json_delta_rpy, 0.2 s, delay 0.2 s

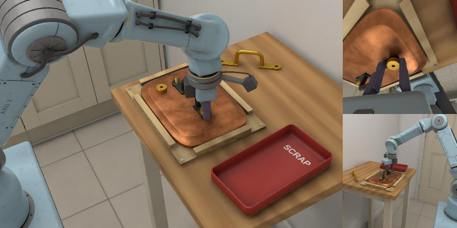R 549 -104 50, 0 0 -100, -40 -92 0, 33. Camera 198 -744 709, 29 69 -67, 89 -45 -8

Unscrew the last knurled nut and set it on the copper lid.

{"arm": {"position": {"x": -0.6, "y": -0.7, "z": 0.3}}}
